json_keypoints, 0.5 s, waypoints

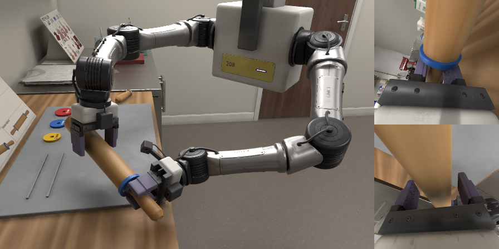R 701 -95 137, 14 1 -99, -98 11 -14, 76. L 732 70 89, 98 -19 2, -3 -24 -97, 31. Base. Camera 1079 440 517, -73 -51 -46, -59 81 3
{"right": {"points": [683.9, -96.0, 255.4, 748.3, -100.7, 143.5, 654.0, -90.1, 129.8]}, "left": {"points": [614.1, 93.2, 87.0, 731.1, 64.0, 64.1, 732.7, 76.5, 113.8]}, "base": [0.0, 0.0, 0.000]}

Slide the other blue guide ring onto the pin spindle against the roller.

{"right": {"points": [677.6, -103.6, 299.9, 742.1, -108.0, 188.0, 647.8, -97.4, 174.3]}, "left": {"points": [614.3, 93.2, 88.7, 731.5, 65.3, 70.6, 732.8, 76.0, 110.7]}, "base": [0.1, 0.0, 0.000]}
